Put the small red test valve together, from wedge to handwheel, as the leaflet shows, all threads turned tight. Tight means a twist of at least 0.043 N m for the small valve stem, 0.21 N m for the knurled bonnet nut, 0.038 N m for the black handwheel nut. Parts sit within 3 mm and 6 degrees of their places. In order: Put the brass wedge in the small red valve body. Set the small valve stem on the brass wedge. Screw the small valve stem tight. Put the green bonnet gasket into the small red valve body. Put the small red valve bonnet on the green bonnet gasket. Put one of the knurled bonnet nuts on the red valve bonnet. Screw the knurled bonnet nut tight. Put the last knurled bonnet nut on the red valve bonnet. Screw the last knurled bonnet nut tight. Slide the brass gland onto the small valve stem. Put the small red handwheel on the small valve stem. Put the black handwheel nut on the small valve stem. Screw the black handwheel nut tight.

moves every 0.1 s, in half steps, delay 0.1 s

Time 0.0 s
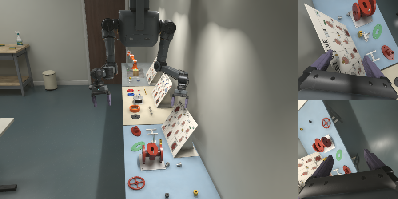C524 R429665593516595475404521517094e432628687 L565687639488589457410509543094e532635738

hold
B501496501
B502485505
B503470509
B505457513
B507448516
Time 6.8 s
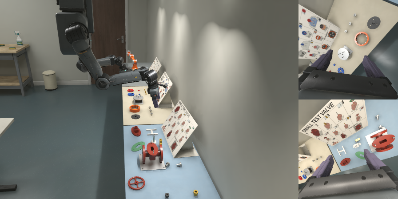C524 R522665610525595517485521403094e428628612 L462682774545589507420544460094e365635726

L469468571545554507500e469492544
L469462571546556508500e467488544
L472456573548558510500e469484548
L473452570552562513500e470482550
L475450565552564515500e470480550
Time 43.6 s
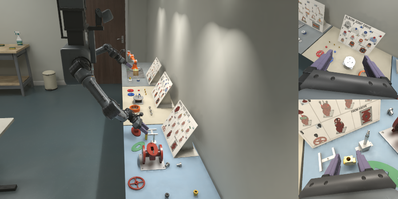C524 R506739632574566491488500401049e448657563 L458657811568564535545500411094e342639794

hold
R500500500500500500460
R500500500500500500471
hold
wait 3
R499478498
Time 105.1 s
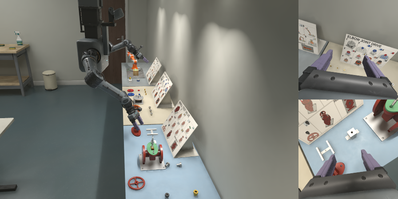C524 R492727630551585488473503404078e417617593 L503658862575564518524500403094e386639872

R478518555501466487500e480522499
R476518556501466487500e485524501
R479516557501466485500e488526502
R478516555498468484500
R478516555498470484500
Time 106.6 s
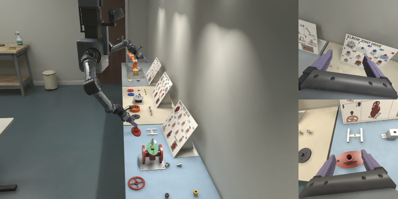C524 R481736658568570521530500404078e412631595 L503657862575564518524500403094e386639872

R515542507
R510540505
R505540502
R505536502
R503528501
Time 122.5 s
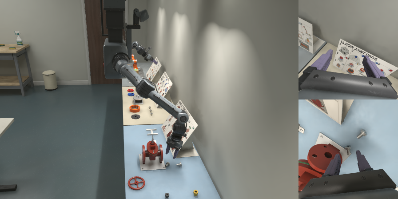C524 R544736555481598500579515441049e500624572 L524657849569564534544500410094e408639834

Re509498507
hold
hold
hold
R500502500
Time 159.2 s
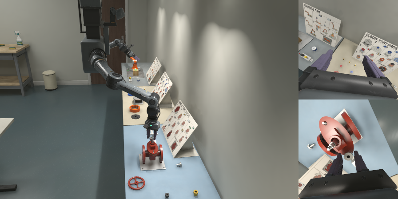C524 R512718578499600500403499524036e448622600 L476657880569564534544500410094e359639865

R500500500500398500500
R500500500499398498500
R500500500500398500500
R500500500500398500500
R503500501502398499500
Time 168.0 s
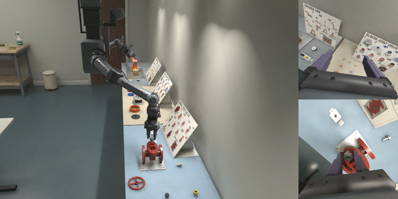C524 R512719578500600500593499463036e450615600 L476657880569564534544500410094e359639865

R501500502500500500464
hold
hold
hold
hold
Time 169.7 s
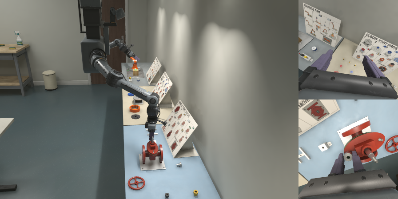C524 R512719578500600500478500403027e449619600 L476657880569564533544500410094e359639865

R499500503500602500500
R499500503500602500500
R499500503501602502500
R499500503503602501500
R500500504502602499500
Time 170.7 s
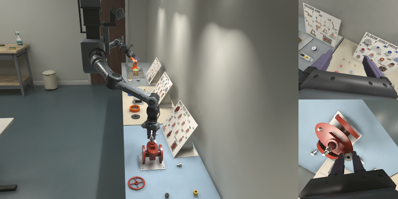C524 R512719578500600500419500559027e448623600 L476658880569564533544500410094e359639865

R503500503500602500500
R503500503502602499500
R503502503501602497500
R503502503500602500500
R503502501500602500500
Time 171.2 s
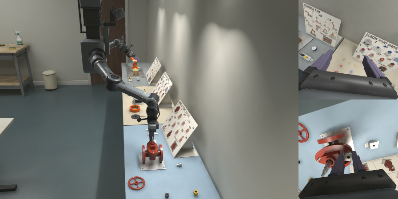C524 R512719578500600500504500600027e447625600 L476658880569564533544500410094e359639865

R503502501500602500500
R501500502500602500500e498502501
R501500502501604497500
R501500502499598498500
R501502502500560500500
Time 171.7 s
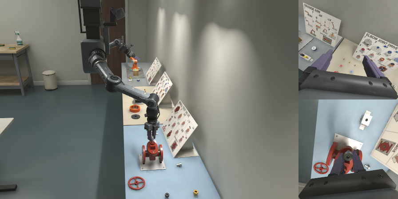C524 R512719578500600500586500552027e447627601 L476658880569564533544500410094e359639865

hold
hold
hold
hold
Re503486497
Re505478496
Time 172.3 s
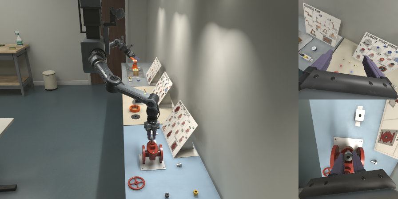C524 R512719578500600500593500537027e447628601 L476658880569564533544500410094e359639865

Re503478497
hold
Re504484499
Re506478498
hold
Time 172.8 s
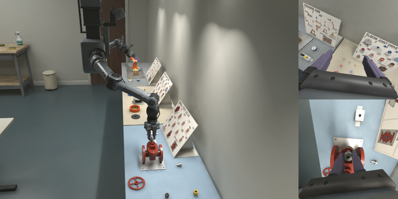C524 R512719578500600500593500537027e448623600 L476658880569564533544500410094e359639865

Re502484499
Re506478500
hold
Re509482501
hold
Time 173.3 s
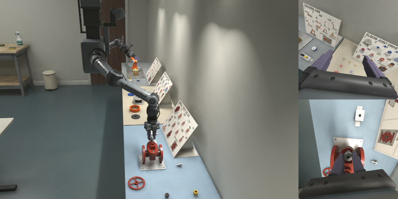C524 R512719578500600500593500537027e449618600 L476657880569564533544500410094e359639865

hold
hold
R502500499500500500510
R502500499500500500509
hold
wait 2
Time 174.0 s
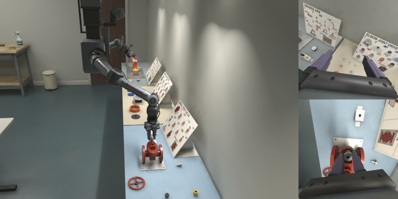C524 R512719578500600500593500537035e450616600 L476658880569564534544500410094e359639865

R498500501
R498500501500484500500
R500500500500444500500
R500500500500410500500
R500500500500398500500
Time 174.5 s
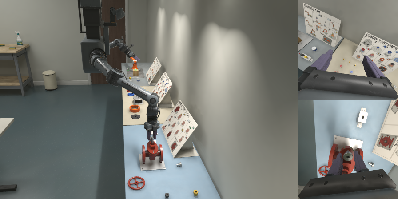C524 R512719578500600500584500554036e450616600 L476657880569564534544500410094e359639865

R500500500500396500500
R500500500500396500500e507486502
R500500500500396500500
R500500500500396500500
R498500501500396500500
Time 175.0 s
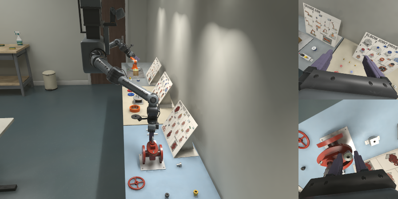C524 R512719579500600500500500600036e451613600 L476657880569564534544500410094e359639865

R500500500500396500500
R499500498500396500500
R502500499500396500500
R500500500500396500500e501498502
R500500500500396500500
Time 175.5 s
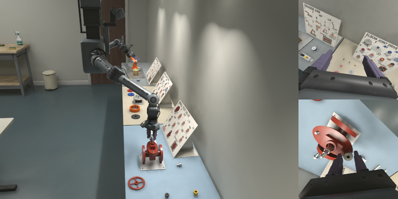C524 R512719578500600500415499553036e452611601 L476657880569564533544500410094e359639865

R500500500500396500500e498504501
R503500501500396500500
R497492499500414500500
R500470500500454500500
R499450498
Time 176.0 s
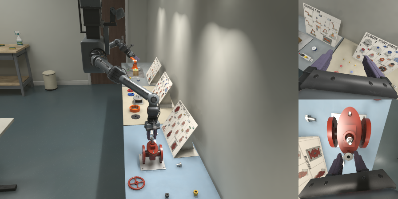C524 R512718579499600500408499462036e452611601 L476657880569564534544500410094e359639865

R500434500500498500500
R500426500
R500420500
R500426500
R500448500
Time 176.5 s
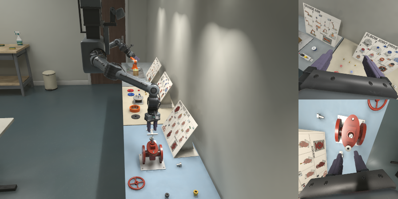C524 R512700578500600500410500456036e446604597 L476657880569564533544500410094e359639865

R500472500
hold
hold
R501500502
hold
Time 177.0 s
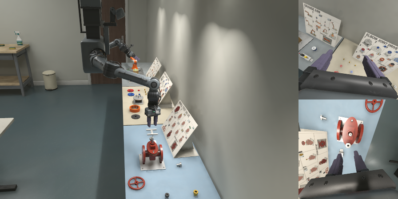C524 R512692578499600500410499456036e445602597 L476657880569564534544500410094e359639865

R500500500
hold
B503496500
B509489499
B515481499
B521473498
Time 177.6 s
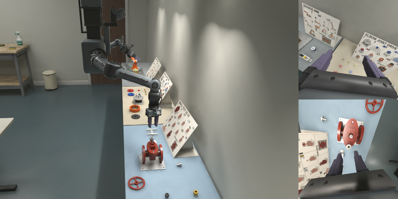C524 R514693576499600500410499456036e447602595 L479657877569564533544500410094e361639863

B527466498
B532460497
B536455497
B538452497
B540450497
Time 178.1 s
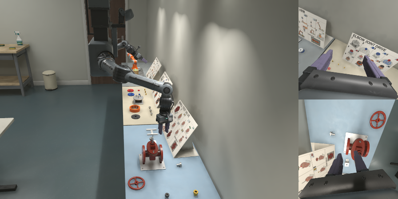C524 R532692555499600500410499457036e463602576 L499657856569564533543500410094e380639846

B540449496
B539450496
B538453497
B535457497
B530462497
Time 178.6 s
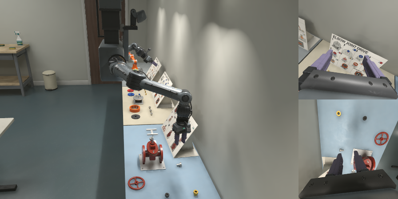C524 R555692527499600500409499459036e486602550 L526658830570564532542500409094e406639820

B525468498
B520475498
B514483499
B507491499
hold
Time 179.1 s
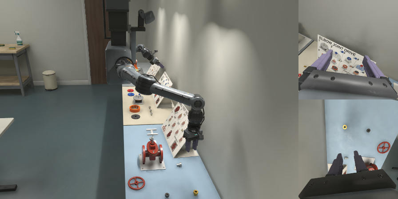C524 R567692513499600500409499459036e499602534 L540658815570564531541500409094e422639805

hold
hold
hold
hold
hold
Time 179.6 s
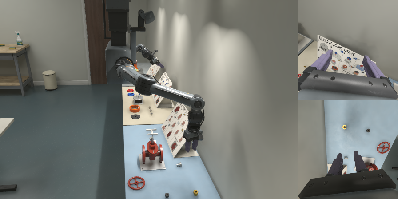C524 R566692513499600500409499459036e499602534 L539657815570564531541500409094e422639805

hold
hold
Re501488502
hold
Re503482503
hold
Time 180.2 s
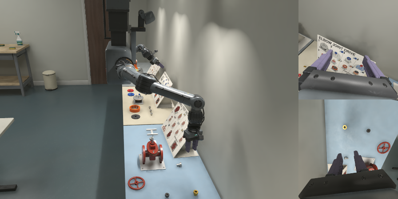C524 R566692513499600500409499459036e500601534 L540657815570564531541500409094e423639805

Re503480503
Re507476506
hold
hold
hold
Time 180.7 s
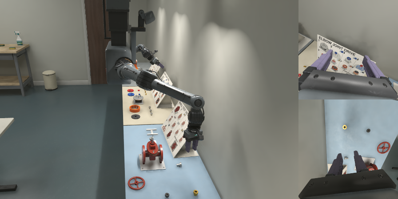C524 R566692513499600500409499459036e501596535 L540657815570564531541500409094e422639805

hold
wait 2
R500504511501492502500
R499510532502474506500
R496518559505454509500e513504506
R492526580509436512500e515514505
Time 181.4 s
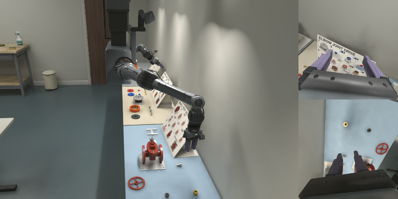C524 R566694518496600501415497447036e502596535 L539657815570564531541500409094e423639805

R484532594511424513500e521516509
R479532604514418514500e524512512
R474530602516418513500e524516512
R472526592518424513500e521518509
R472522574516436509500e517514511
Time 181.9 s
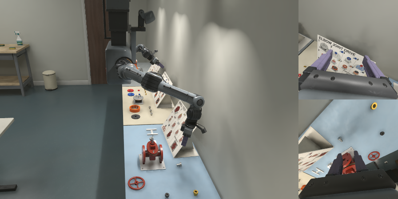C524 R561702545482598505474500403036e508600538 L540657815570564531541500409094e422639805

R481514552511454507500e513510506
R489506528506476504500e508506505
Re503502503
hold
hold
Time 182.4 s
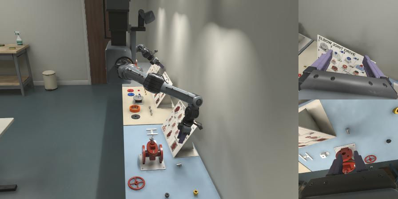C524 R557705554476597505503506400036e511602540 L539658815570564531541500409094e422639805

hold
hold
hold
R498500501
hold
hold
R500500500
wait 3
R504520500502500499513
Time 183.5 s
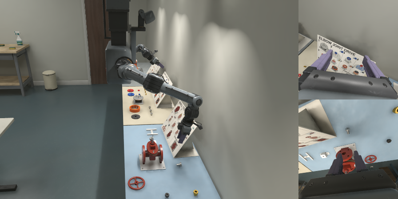C524 R557705554476597505503506400036e510602539 L539657815570564531541500409094e422639805

R511544500
R516564503
R520576503
R522584500e537552531
R522584500500498500500e535558536
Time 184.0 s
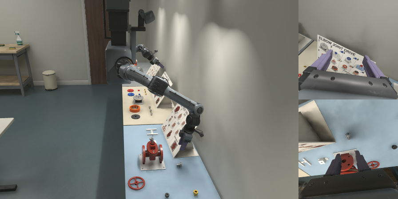C524 R561721555476597506503507400049e517608544 L540657815570564531541500409094e422639805

R518574502
R515560501
R510542498
R506524500
R504510499
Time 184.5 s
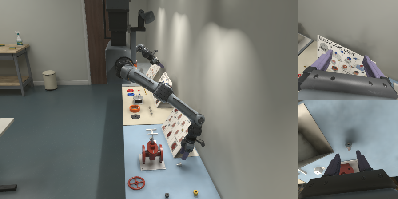C524 R565737555475597506504507400049e525621553 L539657815570564531541500409094e422639805

hold
R500500500
hold
R500504500
R498520501500502500500
R494538502
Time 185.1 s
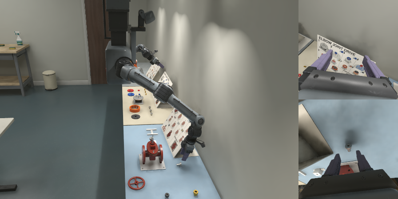C524 R565739555476597506504507400049e525622554 L540657815570564531541500409094e422639805

R491546504500502500500
R494546500
R497544499499502498500
R498540501
R498530501
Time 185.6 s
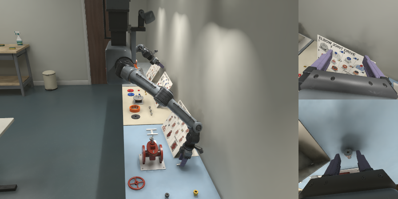C524 R563751555476597506501507400049e527630559 L540657815570564531541500409094e422639805

R498522501
R500514500
R500508500
hold
hold
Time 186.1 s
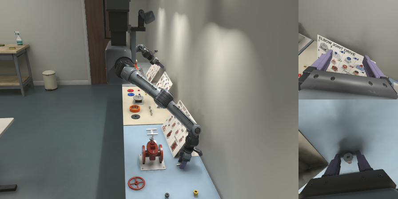C524 R563756555476597506502507400049e527635562 L539657815570564531541500409094e422639805

R502500499500500500460
R502500499500500500460
R500500500500500500460
hold
hold
R500500500500500500462
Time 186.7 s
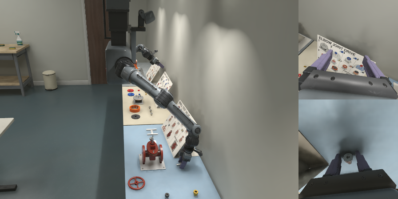C524 R563756555476597506502507400038e527635562 L539657815570564531541500409094e422639805

hold
hold
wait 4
R500478500
R498454501500498500500
R495436498507492495500
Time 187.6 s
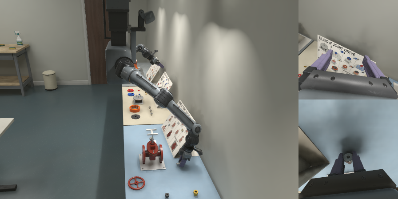C524 R563753555476597506502507400027e527633561 L539657816570564531541500409094e422639805

R489428498516486492500
R483434500521482488500
R482444503525480486500
R480450503526478484500
R479452501525478482500
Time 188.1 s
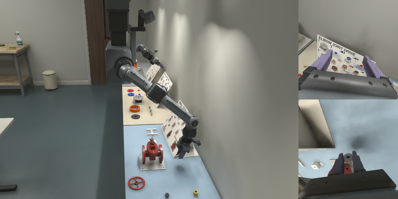C524 R559735555485597520519522404027e515619544 L539657815570564531541500409094e422639805

R478454500523478481500
R477454500523478481500
R475458501524478478500
R472464500521480477500
R468468499521480477500
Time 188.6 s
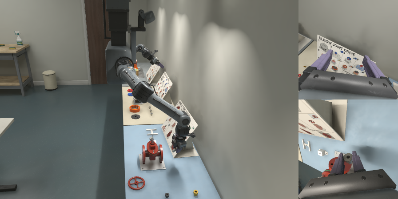C524 R553723556498592538544535418027e496612532 L540657815570564531541500409094e422639805

R465472498521480477500
R461478498519480476500
R456484497519480476500
R454490496520482473500
R451492495519482471500
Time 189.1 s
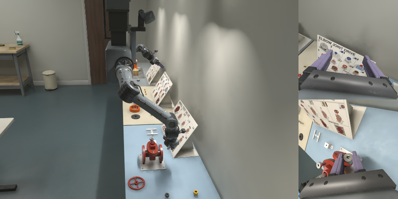C524 R542717555510583556567536435027e478610527 L539657815570564531541500409094e422639805

R450492493517482472500
R451488495517484472500
R452486497517484472500
R454482496515484471500
R455476493514486469500
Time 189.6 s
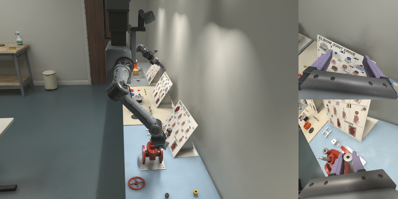C524 R528713554520568570585523453027e463608526 L539657815570564531541500409094e422639805

R457472495516488468500
R457470495514488469500e470480500
R462472495512488470500e482478503
R475498496509492479500e504494499
R489526498505496490500e522512496
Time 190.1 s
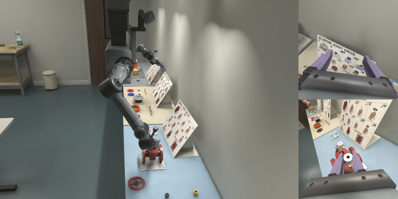C524 R517707552529552581594502465027e454604526 L539658815570564531541500409094e422639805

R496536501e529514498
R500530500
R500516500500502500500
R500504500
hold
